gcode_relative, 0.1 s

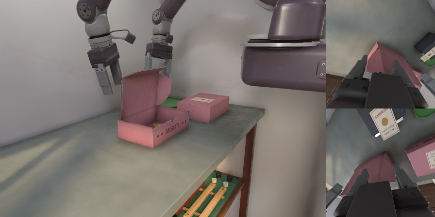R 527 -77 181, -3 22 -97, -39 -90 -19, 75. L 526 160 183, -4 -22 -97, 36 -91 19, 75. Base. Camera -18 678 318, 54 -79 -28, -83 -56 -1

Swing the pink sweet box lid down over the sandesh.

T1 G91 G1 X-2.0 Y3.1 Z-0.4
T2 G91 G1 X-1.9 Y-3.2 Z-0.5
